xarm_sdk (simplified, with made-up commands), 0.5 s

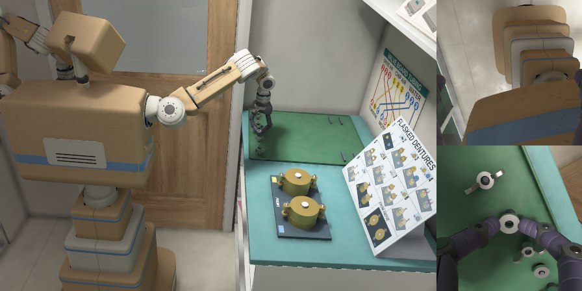R 370 -603 36, 0 0 -100, 50 87 0, 16, tips 0 -17 146, 0 16 146. L 185 129 172, 0 0 -100, 0 -100 0, 126, tips 0 75 146, 0 -74 147. Base. Camera -1009 -487 895, 82 4 -57, 7 -100 4
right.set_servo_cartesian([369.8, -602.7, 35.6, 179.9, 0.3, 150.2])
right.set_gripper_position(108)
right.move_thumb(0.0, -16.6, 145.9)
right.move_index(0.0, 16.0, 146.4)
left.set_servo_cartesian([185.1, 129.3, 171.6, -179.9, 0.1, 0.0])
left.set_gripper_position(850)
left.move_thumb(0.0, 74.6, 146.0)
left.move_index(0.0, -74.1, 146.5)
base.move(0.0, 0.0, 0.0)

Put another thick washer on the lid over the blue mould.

right.set_servo_cartesian([370.7, -602.4, 62.3, 180.0, 0.2, 150.2])
right.set_gripper_position(8)
right.move_thumb(0.0, -10.6, 143.9)
right.move_index(0.0, 6.9, 143.5)
